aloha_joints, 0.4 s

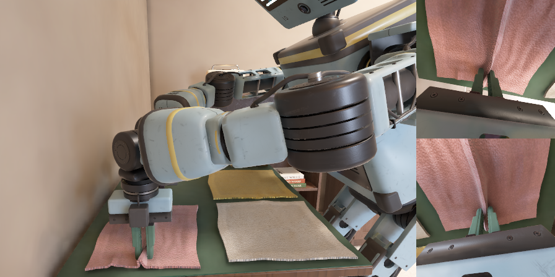R joints 111 -13 -115 44 104 -70 -34, 569 73 16, 1 0 -100, 100 -1 1, 11. L joints 103 38 -93 79 -98 77 -47, 576 250 16, 0 0 -100, -100 0 0, 11. Torso joints 408. Base. Camera 494 716 338, -9 -97 -21, -100 9 0
[1.806, 0.658, -1.625, 1.384, -1.714, 1.346, -0.824, 0.10, 1.945, -0.228, -2.001, 0.760, 1.813, -1.225, -0.598, 0.10, 0.408, 0.000, 0.000, 0.000]

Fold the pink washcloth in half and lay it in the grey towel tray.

[1.803, 0.658, -1.627, 1.385, -1.716, 1.342, -0.824, 0.06, 1.939, -0.230, -2.003, 0.755, 1.811, -1.221, -0.599, 0.07, 0.408, 0.000, 0.000, 0.000]
